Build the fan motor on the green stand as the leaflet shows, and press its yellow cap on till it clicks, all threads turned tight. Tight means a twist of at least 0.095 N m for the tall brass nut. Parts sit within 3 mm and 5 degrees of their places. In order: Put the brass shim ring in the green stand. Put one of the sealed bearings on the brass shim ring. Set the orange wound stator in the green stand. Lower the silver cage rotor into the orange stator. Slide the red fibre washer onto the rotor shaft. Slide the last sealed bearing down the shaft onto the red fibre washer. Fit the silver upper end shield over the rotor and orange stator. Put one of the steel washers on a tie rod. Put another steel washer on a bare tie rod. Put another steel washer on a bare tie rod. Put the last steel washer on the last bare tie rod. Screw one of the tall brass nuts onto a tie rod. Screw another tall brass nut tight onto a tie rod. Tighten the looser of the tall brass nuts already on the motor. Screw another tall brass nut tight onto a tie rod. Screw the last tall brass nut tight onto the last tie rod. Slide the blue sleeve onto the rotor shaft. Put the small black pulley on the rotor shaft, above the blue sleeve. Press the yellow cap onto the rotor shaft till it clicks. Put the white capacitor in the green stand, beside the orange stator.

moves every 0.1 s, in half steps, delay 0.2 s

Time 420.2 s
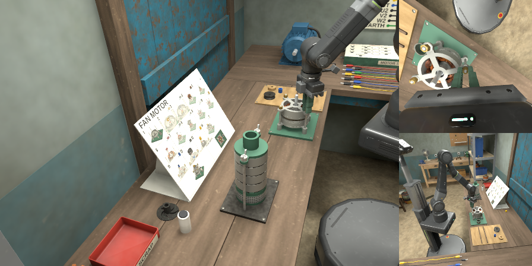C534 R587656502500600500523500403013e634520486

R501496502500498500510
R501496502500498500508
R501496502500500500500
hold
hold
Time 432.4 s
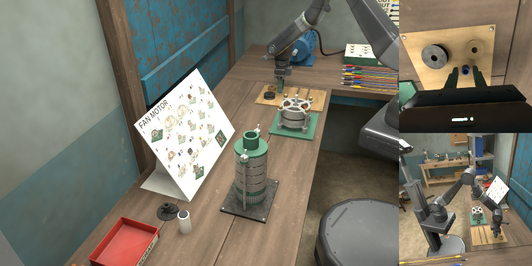C534 R583679592500600500540500591034e614549541

hold
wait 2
R502484499
R501470497
R501456483
R499446465
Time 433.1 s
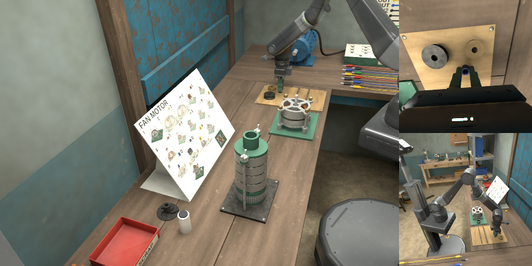C534 R583678592500600500540500591018e614548541

R500442439
R500442420
R498446409
R498450407
R499454404
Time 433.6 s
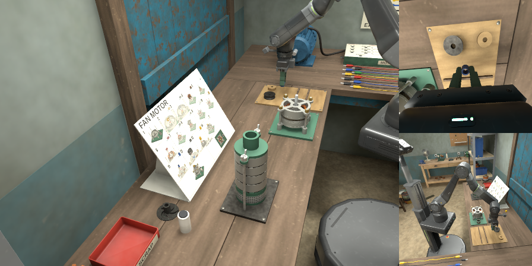C534 R583665581500600501540500591018e620537529

R499454404
R499454404
R499454404
R499454404
R499454404
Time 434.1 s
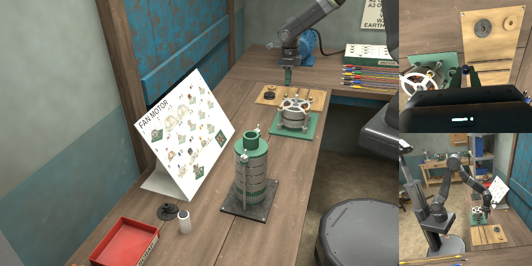C534 R582653558500600501540499591018e628526511

R500454406
R500456410
R500462420
R498468433
R499476449
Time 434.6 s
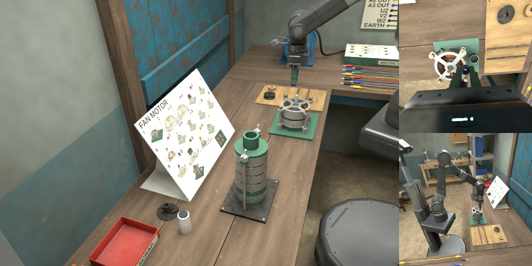C534 R581640530500600501541499591018e640518496

R499486465
R501502483
R501512494
R501512502
R501504502
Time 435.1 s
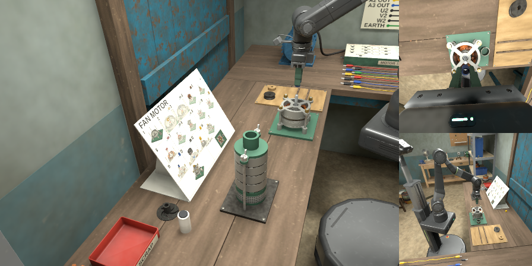C534 R581635518500600500540500591018e646516490

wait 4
R501500502
hold
hold
R503500501
hold
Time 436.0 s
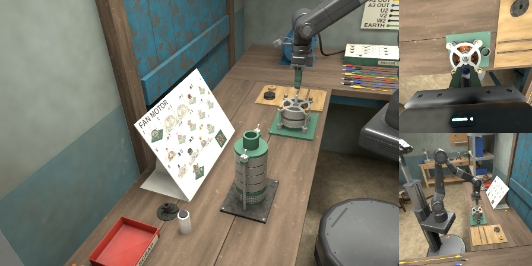C534 R581637518500600500540500591018e645517491

R503502501
R503514501
R503526501
R503532501
R503528501
R502520499
R502514499
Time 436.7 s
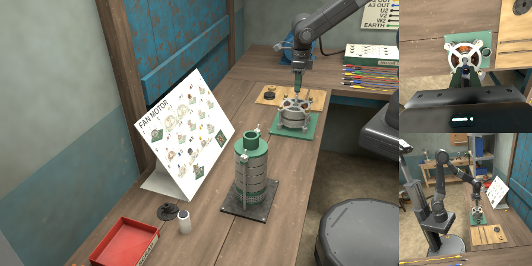C534 R581642518500600500540500591018e641518491

hold
hold
hold
R503514501
R503532501
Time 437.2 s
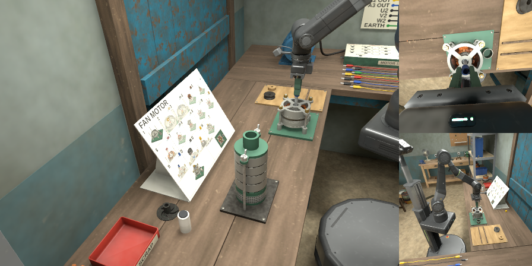C534 R581645518500600500540500591018e639518492

R501546502
R501548502
R502538499
R502524499
R503512501
